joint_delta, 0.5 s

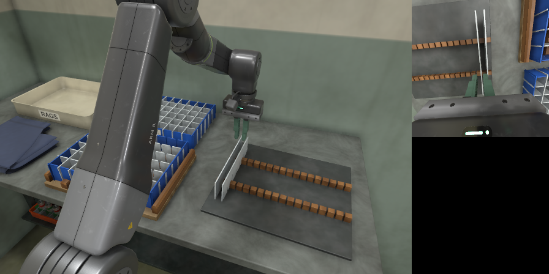R joints 3 46 71 0 63 0, 630 -92 152, 0 0 -100, 5 100 0, 12. Torso joints 485. Base. Camera -76 -238 630, 78 29 -56, 35 -94 0

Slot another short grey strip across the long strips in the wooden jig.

R499521511500468501500 B500500500
